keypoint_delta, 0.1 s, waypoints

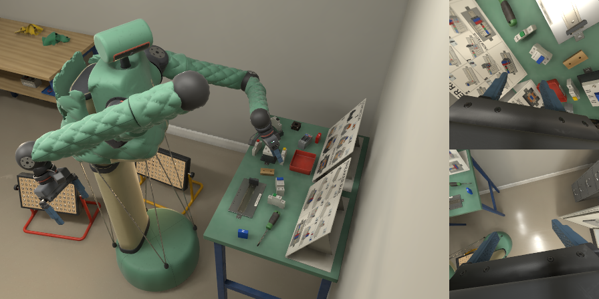R -508 1014 805, 37 90 -22, -39 -6 -92, 110. L 206 1310 1313, 39 89 -25, -24 36 90, 67. Base. Camera 1534, -2 69 72, 100 3 0

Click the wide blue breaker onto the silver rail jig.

R500500500500499500500499500 L502535485504493538483526525 B500500500
